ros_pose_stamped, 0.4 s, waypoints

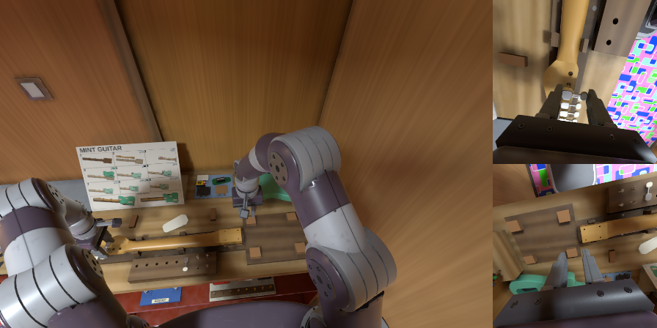R 434 -52 201, 1 0 -100, 0 100 0, 30. L 411 461 92, 0 0 -100, -100 0 0, 46. Base. Camera 24 -6 840, 71 -8 -70, -10 -99 0
right_pose: {position: {x: 0.4341, y: -0.0525, z: 0.2008}, orientation: {x: 0.000, y: 1.000, z: -0.001, w: 0.003}}
right_gripper: {position: 0.0299}
left_pose: {position: {x: 0.4109, y: 0.4609, z: 0.0917}, orientation: {x: 0.706, y: -0.708, z: 0.001, w: 0.001}}
left_gripper: {position: 0.0458}
base: {forward: 0.0000, left: 0.0000, turn_left: 0.000}

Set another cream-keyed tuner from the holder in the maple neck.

right_pose: {position: {x: 0.4342, y: -0.0524, z: 0.2007}, orientation: {x: 0.000, y: 1.000, z: -0.001, w: 0.002}}
left_pose: {position: {x: 0.4106, y: 0.4584, z: 0.0847}, orientation: {x: 0.706, y: -0.708, z: 0.001, w: 0.000}}
left_gripper: {position: 0.0358}
